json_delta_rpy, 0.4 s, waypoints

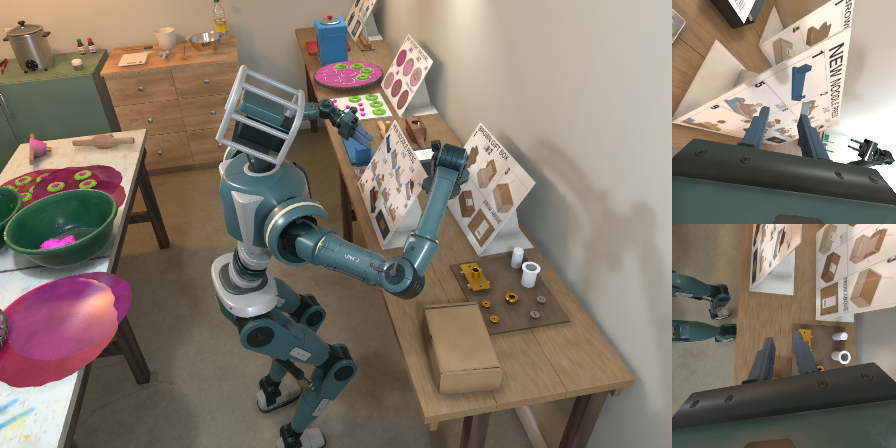R 431 -290 345, 22 46 -86, 97 -2 24, 26. L 522 320 203, 48 -76 -45, -6 -53 84, 40. Base. Camera -271 -1268 1156, 30 74 -60, 91 -41 -6

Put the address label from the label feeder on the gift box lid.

{"right": {"position": {"x": 0.3, "y": -0.1, "z": -0.2}}, "left": {"position": {"x": 90.3, "y": 56.8, "z": -43.3}, "rotation": {"roll": -11.2, "pitch": 16.0, "yaw": 14.3}}, "base": {"forward": 0.2, "left": 0.2, "turn_left": 0.0}}
